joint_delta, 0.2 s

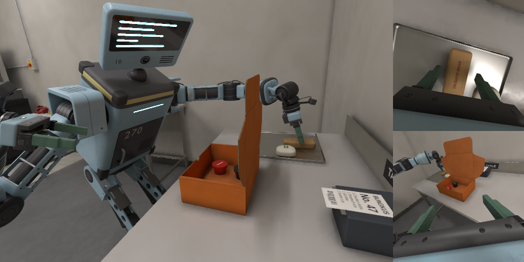R joints 23 48 67 133 -59 89 -21, 330 -379 242, 61 72 -34, 77 -63 4, 110. L joints 121 36 -85 60 -104 78 37, 721 343 52, 30 6 -95, 21 -98 0, 80. Torso joints 311. Base. Camera 828 -599 376, -54 78 -30, 83 55 -8

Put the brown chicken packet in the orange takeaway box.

L483500498500494482503500
